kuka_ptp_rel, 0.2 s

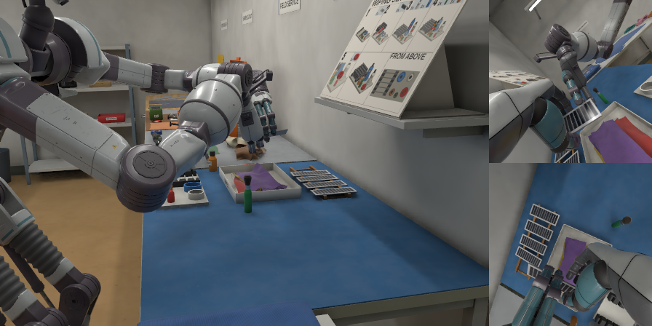R joints 85 5 -59 98 59 -89 153, 645 316 184, -9 90 -43, 25 -40 -88, 28, tips 21 34 153, 30 82 155, 6 82 154. L joints 70 75 -45 100 137 -52 -81, 683 355 182, 28 -39 -88, -19 87 -45, 48, tips 22 -24 153, 30 -92 154, 6 -93 154. Torso joints 418. Base. Camera 847 -1097 455, -16 96 -25, 99 16 -2

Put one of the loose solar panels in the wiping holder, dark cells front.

R: PTP_REL {A1 -0.11, A2 -0.31, A3 -0.17, A4 -0.25, A5 -0.27, A6 0.16, A7 0.04}
L: PTP_REL {A1 0.03, A2 -0.01, A3 -0.01, A4 0.04, A5 -0.05, A6 0.02, A7 0.06}
L: GRIP(33.0)
